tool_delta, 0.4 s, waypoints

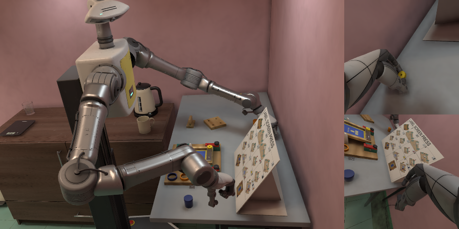R 89 770 815, 0 100 0, 76 0 65, 17, tips 16 27 122, 17 75 123, 7 47 80, -11 43 71. L 431 917 1422, 0 100 0, -77 0 64, 10, tips 17 -33 123, 18 -70 124, 7 -47 80, -11 -43 71. Base. Camera 922, -5 45 89, 99 11 0

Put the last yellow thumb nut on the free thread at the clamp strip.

R500500500t501501500i500500500m500500500r500500500 L500501501500500500490t500492497i501508497m500500496r500500497 B500500500
